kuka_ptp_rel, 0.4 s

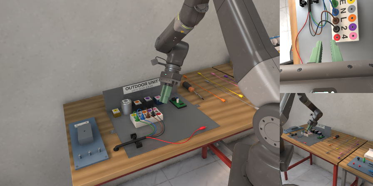R joints 37 46 81 31 70 -96, 466 -241 882, 13 52 -85, 71 -64 -28, 19. Torso joints 438. Base. Camera 168 496 1333, 43 -78 -46, -89 -44 -10

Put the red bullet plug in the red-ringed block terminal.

PTP_REL {A1 -9.63, A2 -2.24, A3 9.59, A4 -28.24, A5 2.21, A6 25.66}
